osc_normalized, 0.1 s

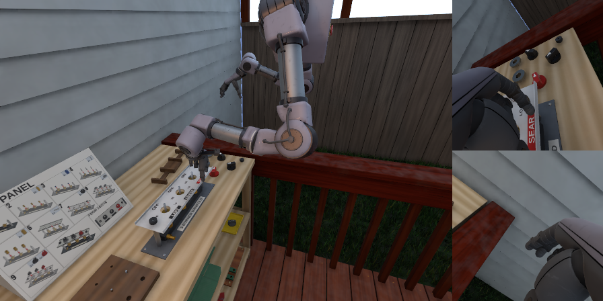R 399 -327 285, 0 0 -100, 100 0 0, 96, tips 15 -12 123, 26 105 124, 5 106 125, -16 106 122, -40 102 103. L 293 287 158, 0 1 -100, -36 93 1, 29, tips 15 -16 124, 23 -77 126, 5 -44 74, -11 -40 66, -27 -38 60. Base. Camera -85 953 686, 33 -80 -49, -93 -36 -4

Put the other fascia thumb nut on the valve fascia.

[0.000, 0.000, 0.000, 0.000, 0.000, 0.000, -1.00, 0.000, 0.000, 0.000, 0.000, 0.000, 0.000, 0.000, 0.000, 0.000, 0.000, 0.000, 0.000, 0.000, 0.000, 0.000, 0.000, 0.000, 0.000, 0.000, 0.000, 0.000, 0.38, 0.000, 0.000, 0.000, 0.000, 0.000, 0.000, 0.000, 0.000, 0.000, 0.000, 0.000, 0.000, 0.000, 0.000, 0.000, 0.000, -0.113, 0.000]
